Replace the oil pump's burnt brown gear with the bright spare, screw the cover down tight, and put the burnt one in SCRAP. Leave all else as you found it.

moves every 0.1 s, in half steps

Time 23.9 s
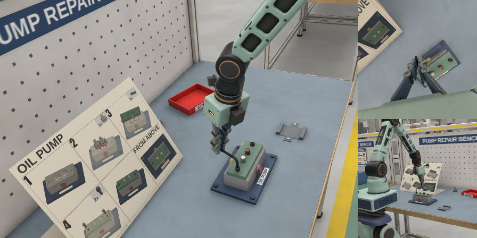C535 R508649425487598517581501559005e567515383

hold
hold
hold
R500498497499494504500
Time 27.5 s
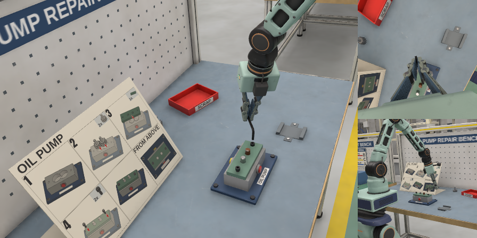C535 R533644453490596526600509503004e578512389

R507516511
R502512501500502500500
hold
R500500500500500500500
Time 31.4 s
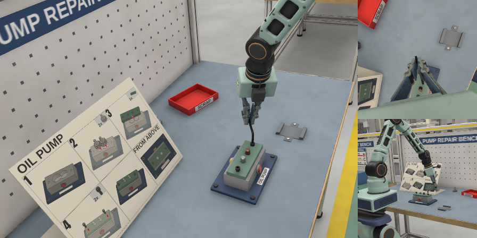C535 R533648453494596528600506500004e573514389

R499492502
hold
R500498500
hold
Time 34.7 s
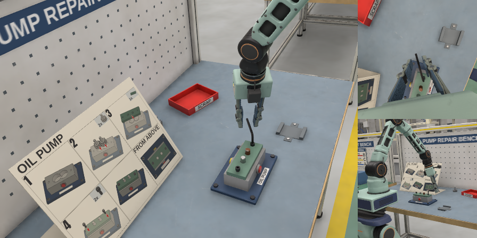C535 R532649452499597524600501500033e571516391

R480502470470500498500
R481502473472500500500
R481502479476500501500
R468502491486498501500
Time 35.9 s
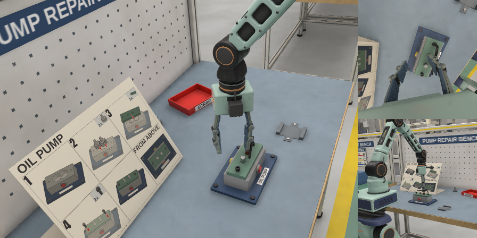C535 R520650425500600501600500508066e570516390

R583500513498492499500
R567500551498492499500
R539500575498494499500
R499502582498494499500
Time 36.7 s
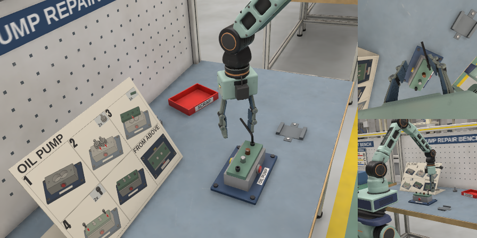C535 R521650443501600499598499518066e569521400

R439500436502494501500
R476498417502494501500
R514500412502492501500
R552500432500492500500
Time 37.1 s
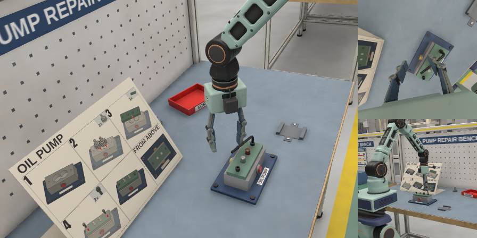C535 R515650427500600501597500523066e567519392

R576500459500494500500
R582500501499494502500
R578500537497494500500e544486519
R550500568498494499500e524502536
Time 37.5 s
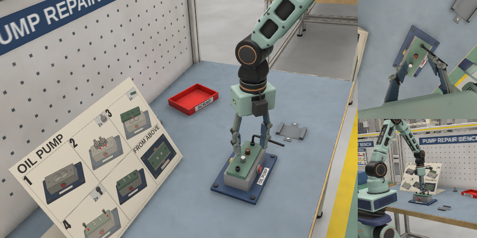C535 R531650426499600500596501528066e577513391

R514500583500494497500
R472500576500492497500
R441500558500492500500
R421500522500494500500
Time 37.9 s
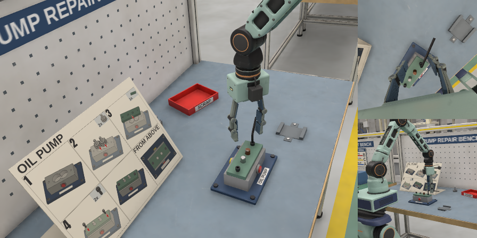C535 R527650441500600499594500533066e574518400

R416500484501494498500
R433500446503494500500
R462500421502494501500
R502500413502492501500
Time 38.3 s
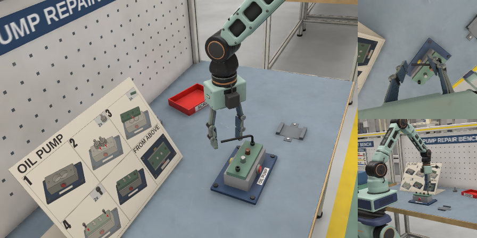C535 R514650434501600500593499537066e567520396

R537500422502492501500
R571500450499494502500
R587500484499494502500
R582500527498494499500
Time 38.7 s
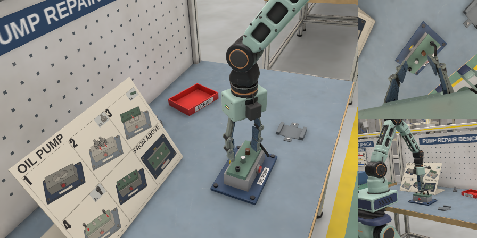C535 R524650421500600501591500542066e575513389

R562500557498492499500
R527500577498494499500
R492500584498494499500
R452500567501494498500
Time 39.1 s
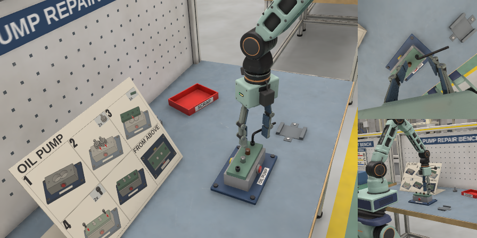C535 R533650436500600499588501547066e578515396

R425502539501492498500
R414500496501492498500
R423500461502494501500
R451500430502494501500
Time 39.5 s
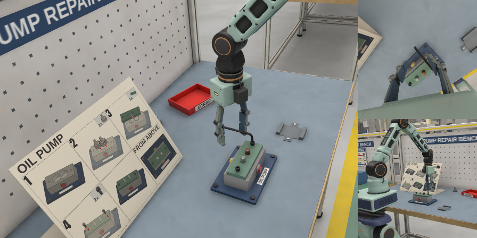C535 R517650437501600500586500552066e569520399

R485500412502494501500
R527500415500494503500
R560498435499494502500
R583498473500492500500
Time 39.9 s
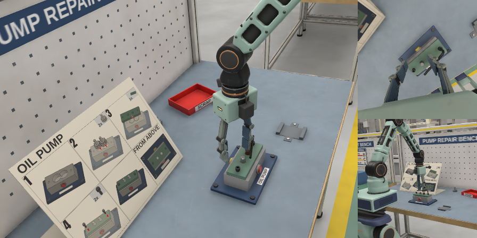C535 R519650421500600501583500555066e572515390

R586500510498492499500
R569500548498494499500
R542500574498494499500
R501500582498494499500
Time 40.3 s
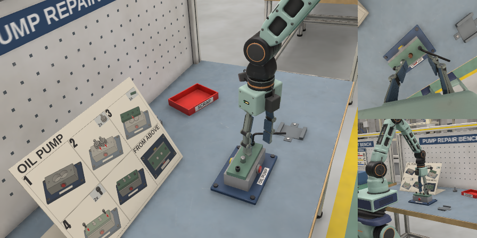C535 R535650428500600500580500560066e580513392

R467502577498494499500e482528550
R443502552501494498500e472530539
R437500525503494500500e468524520
R446498502
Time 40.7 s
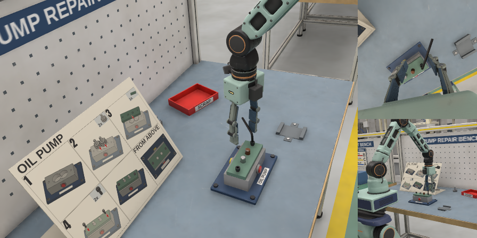C535 R525650440500600500577500564066e574519401

R461500493502498501500
R480500493
hold
hold
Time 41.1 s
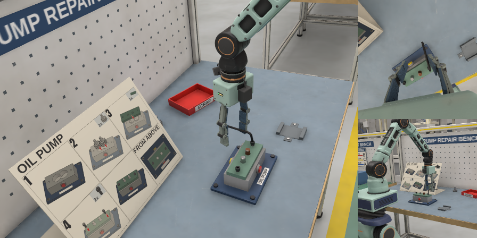C535 R520650439500600500576500564066e572520400

hold
hold
R505502509495498496500
R510502519490496494500
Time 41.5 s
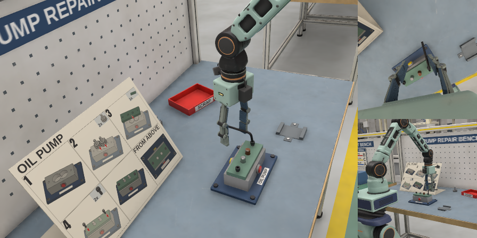C535 R521650439501600499576500565066e571520401

R515502531480496493500
R519502534472498500500
R515502526467500514500
R511502512466504529460
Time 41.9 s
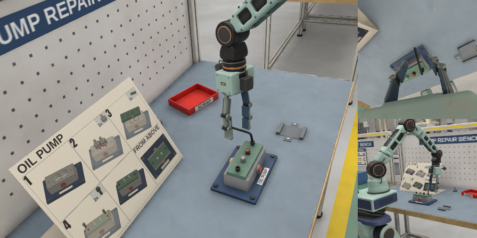C535 R524650445500598480575513565066e575526413

R509502505466506534460
R507502504466508537460
R505500504468508535470
R506500502466508537500
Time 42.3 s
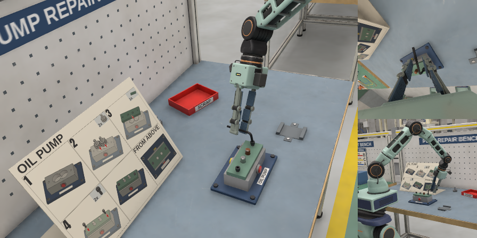C535 R525650446477589460571543555032e588532427

R506502502466508537500
R506502502466508537500
R506500502470508535500
R506500502473508532500
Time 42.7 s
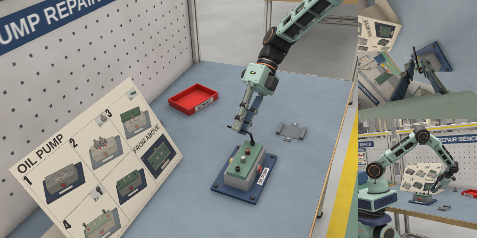C535 R526650447451564441556575535022e602545439

R504500501477506525500
R503500500484504516500
R500500500494502508500
R500500500497500503500
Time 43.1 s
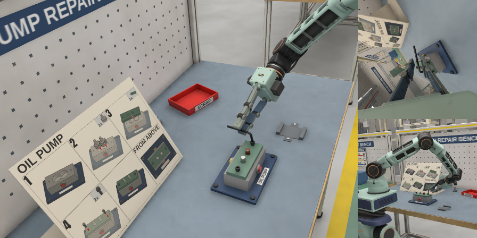C535 R527650447441550436546585524022e608553444

hold
hold
hold
R500500500500500497500
R499502502497500495500
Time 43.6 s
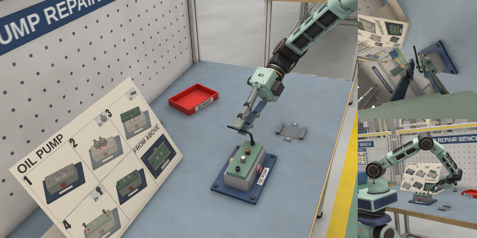C535 R527650447441549436546585523022e608553444

R497502500498502493500
R497502500498502493500
hold
hold
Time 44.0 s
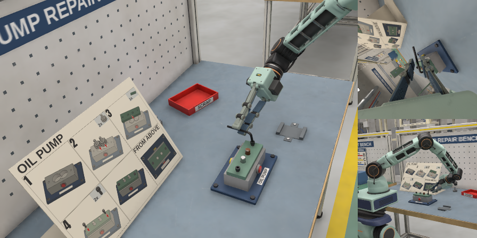C535 R526650447443551435550584522022e606553444

hold
R500500500500500500478
hold
hold
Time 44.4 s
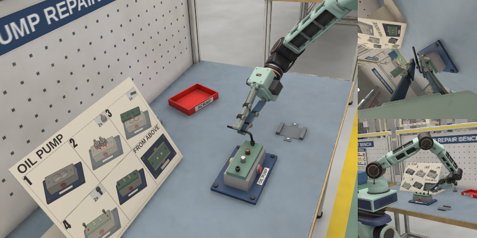C535 R526650447443551435550584522012e606553444

hold
hold
hold
hold
hold
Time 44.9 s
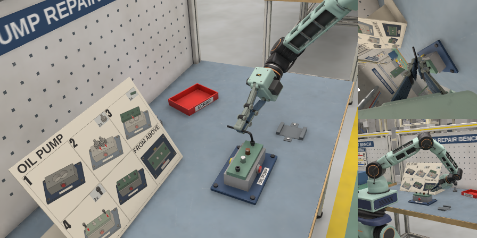C535 R526650447443551435550584522005e606553444

R505492497511500515500
R508484494522500526500
R507484495517500520500
R503486500505500507500
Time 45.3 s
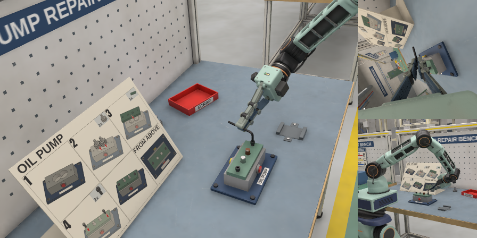C535 R528648446436550441539587531005e613550442

R500486500
R502482501497500497500
R503472505484506479500
R507468514468514457500
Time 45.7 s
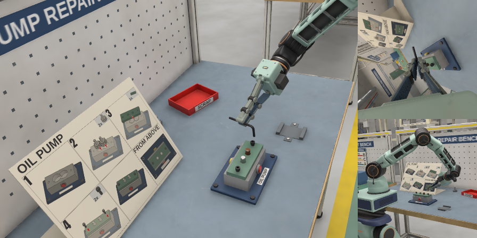C535 R528643447440551439550584522005e611547441

R519478518463522448500
R533496520467530446500
R540506521470536446500
R543508520471540447500
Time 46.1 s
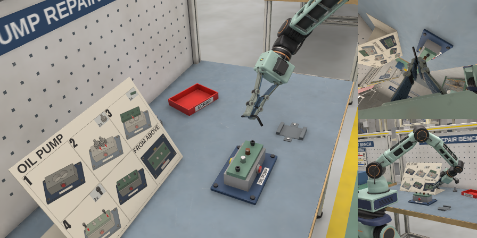C535 R535642452447559439580558487005e604542438

R543510520473542448500
R543510520474542447500
R541510519474542447500
R542510522474544447500
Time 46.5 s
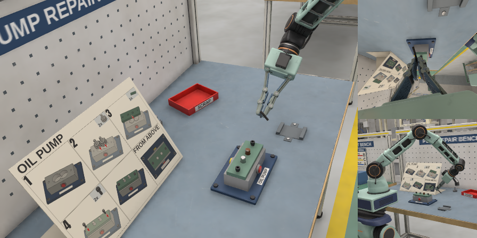C535 R545644456453567442586519452005e600539435

R544510522477546449500
R543510520479548451500
R541510519479548451500
R542510522480550449500
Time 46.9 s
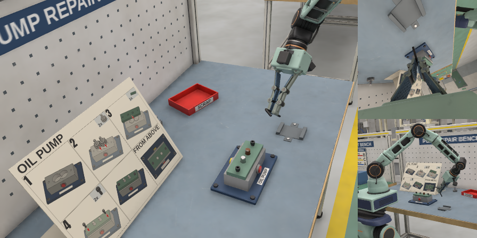C535 R554646461460574446562479425005e596537433

R543508523482552450500
R543508520483552452500
R543510520483554455500
R543510520486554454500
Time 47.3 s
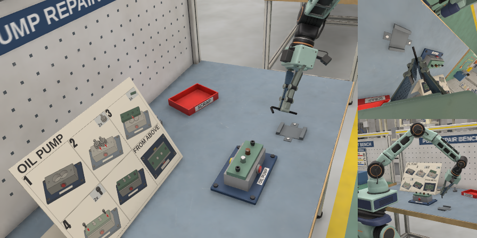C535 R562648465466580451523456413005e592537431

R543510520486556454500
R540512521486556457500e486502498
R539530519489552460500e486514507
R536550517491544467500
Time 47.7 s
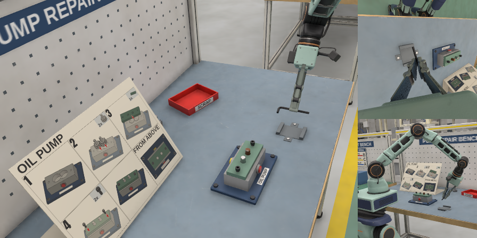C535 R571652469473585455472449419005e588538432

R521566510495526481500
R506572505499510492500
R500562500
R500544500
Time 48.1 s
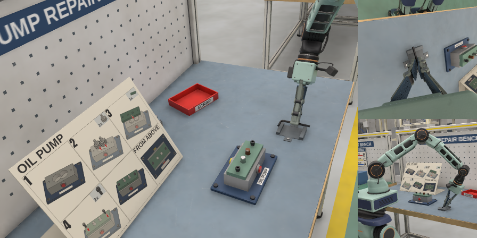C535 R574667471476586456458450425005e586546437

R500524500
R500512500
hold
hold
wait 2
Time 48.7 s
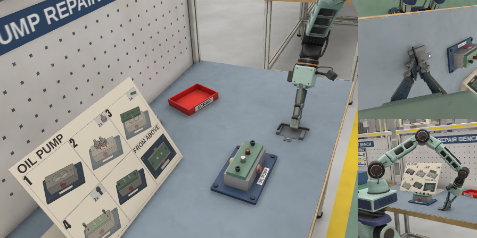C535 R574669471476587456458450424005e586548438

R500500500500500500512
hold
hold
hold
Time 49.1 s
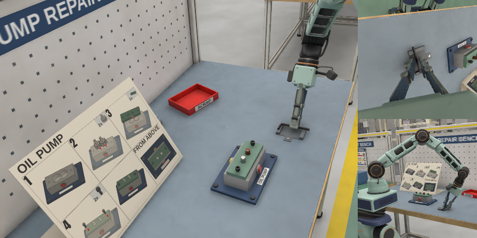C535 R574669471476587456458450424017e586548438

hold
hold
R502490504
R504474508
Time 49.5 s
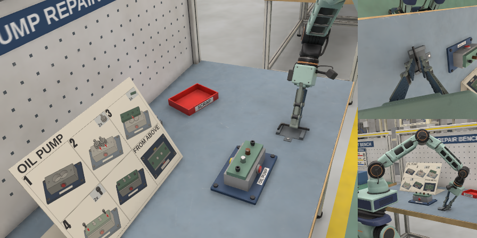C535 R574668471476587456458450424018e586548437

R505444507
R500424500502496501500
R481418482509484505500
R463430463516470509540
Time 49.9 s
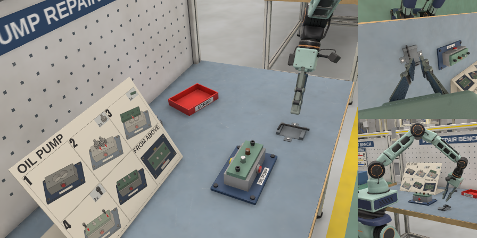C535 R572652469477588459465453419018e586538431

R444456445522456511540
R432484435527444512540
R429498429529440512540
R430498431529440509535
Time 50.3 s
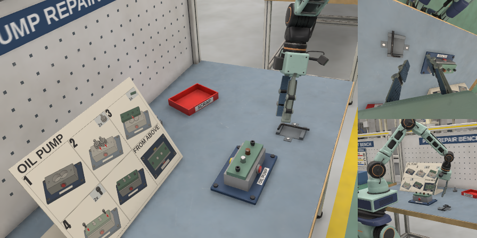C535 R558649455484594470505471405062e583524415

R429496429528438508500
R427498428526436506500
R429500429526436503500
R429498429524438502500
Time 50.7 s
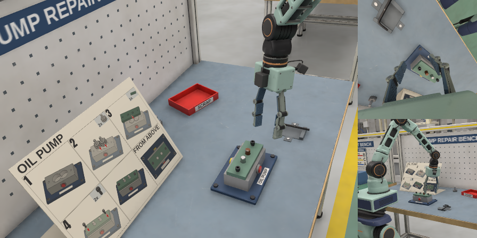C535 R542648440491598484551491414076e579516401

R430498428521436500500
R431500429521436497500
R436502436519444495500
R446506446515452497500
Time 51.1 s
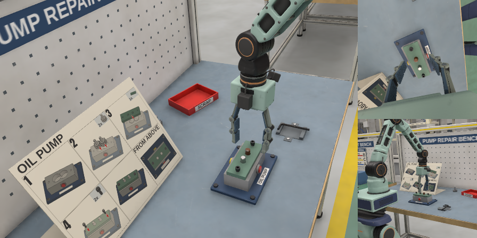C535 R528649425498600497583500445076e574514389

R469514469508472499500
R488520490503490500500
R498514499
hold
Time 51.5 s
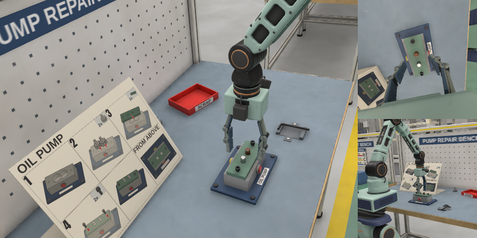C535 R525652423499600500588501452076e571515387

hold
hold
hold
R500506500
R500512500
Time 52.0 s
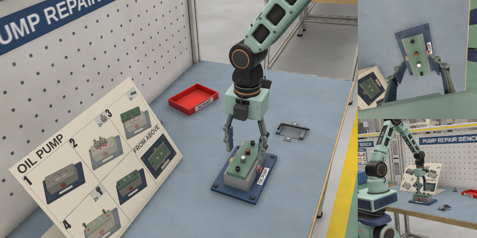C535 R526652423498600500588501452076e571515388

R502520501
R502524501500500497500e489512517
R503522500e488510514
R502516501
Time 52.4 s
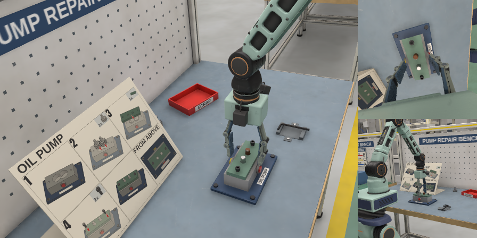C535 R526657423500600499588500452076e568517390

hold
R500502500
R500500500500502500464
hold
